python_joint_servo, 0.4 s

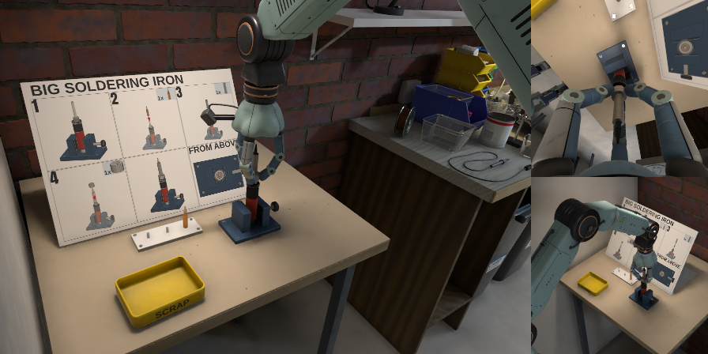R joints -6 35 84 -1 53 52, 551 59 129, -1 0 -100, 70 -72 -1, 16, tips 0 -17 146, 13 9 146, -13 8 146. Torso joints 271. Base. Camera -31 351 491, 76 -42 -49, -43 -90 9
arm.servo_j([-0.104, 0.620, 1.467, -0.016, 0.921, 0.913])
arm.gripper.move(0.016)
arm.move_thumb(0.000, -0.017, 0.146)
arm.move_index(0.013, 0.009, 0.146)
arm.move_middle(-0.013, 0.008, 0.146)
torso.move(0.271)
base.move(0.000, 0.000, 0.000)

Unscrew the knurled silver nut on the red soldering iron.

arm.servo_j([-0.106, 0.616, 1.466, -0.021, 0.928, 0.060])
arm.gripper.move(0.002)
arm.move_thumb(0.000, -0.008, 0.141)
arm.move_index(0.002, -0.002, 0.139)
arm.move_middle(-0.001, 0.001, 0.139)
